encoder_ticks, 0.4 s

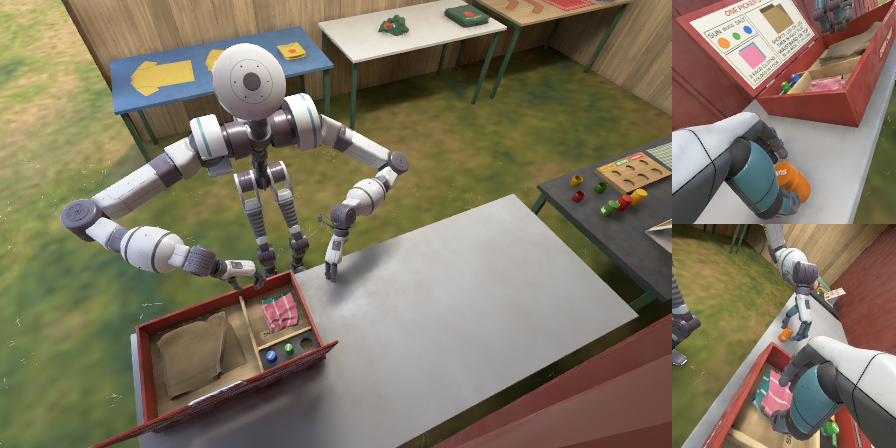R joints 98 73 -81 125 102 -56 -46, 542 -229 182, 11 -3 -99, 4 100 -2, 39, tips 21 29 153, 30 88 155, 6 88 154. L joints 48 55 -46 134 34 -63 32, 545 121 66, 10 -6 -99, -83 55 -11, 57, tips 22 -21 153, 30 -97 155, 6 -98 154. Torso joints 470. Base. Camera 1261 -182 1369, -57 25 -78, 40 92 0
3164,2882,1127,3466,3209,1410,1530,39,21,29,153,30,88,155,6,88,154,2593,2670,1525,3574,2430,1336,2410,57,22,-21,153,30,-97,155,6,-98,154,470,0,0,2048

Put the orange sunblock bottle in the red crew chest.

3164,2882,1127,3466,3210,1410,1530,39,21,28,153,30,87,155,6,88,154,2593,2670,1525,3574,2430,1336,2410,49,21,-24,153,30,-91,155,6,-92,154,470,0,0,2048
